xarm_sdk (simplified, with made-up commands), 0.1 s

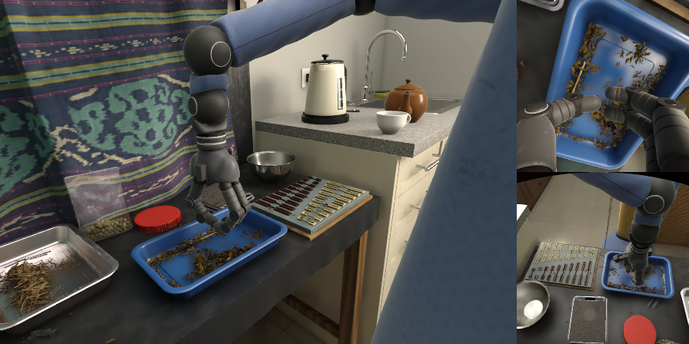R 604 119 53, -3 3 -100, -83 -56 1, 4, tips 0 -14 159, 15 12 160, -15 12 160. Base. Camera 49 311 385, 83 -45 -34, -49 -87 -4
arm.set_servo_cartesian([603.7, 119.2, 52.8, 179.5, 2.4, -56.0])
arm.set_gripper_position(20)
arm.move_thumb(0.0, -14.0, 158.5)
arm.move_index(15.2, 12.1, 160.4)
arm.move_middle(-15.2, 12.3, 159.6)
base.move(0.0, 0.0, 0.0)

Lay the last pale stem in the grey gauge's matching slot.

arm.set_servo_cartesian([611.6, 121.8, 54.8, 179.8, 5.3, -34.5])
arm.set_gripper_position(21)
arm.move_thumb(0.0, -13.9, 158.6)
arm.move_index(15.2, 12.5, 159.8)
arm.move_middle(-15.2, 12.6, 159.8)
